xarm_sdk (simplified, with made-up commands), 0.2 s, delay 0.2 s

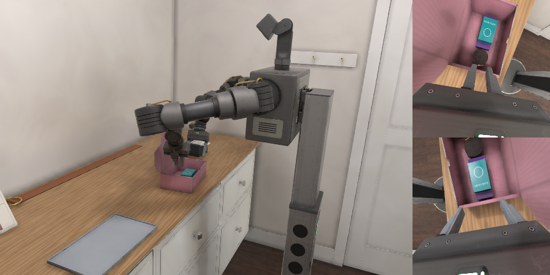R 493 -136 112, -7 42 -91, 99 15 0, 80. L 456 117 147, 12 -49 -86, -98 -21 -2, 22. Base. Camera -240 1421 708, 38 -88 -28, -91 -41 4
right.set_servo_cartesian([492.6, -135.5, 111.6, -179.7, -25.0, 98.4])
right.set_gripper_position(620)
left.set_servo_cartesian([456.4, 117.2, 146.9, -178.8, -30.2, -78.5])
left.set_gripper_position(167)
base.move(0.0, 0.0, 0.0)

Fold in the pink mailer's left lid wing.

right.set_servo_cartesian([491.7, -135.0, 112.2, -179.9, -25.0, 98.3])
left.set_servo_cartesian([463.3, 208.1, 174.9, -178.6, -47.8, -76.8])
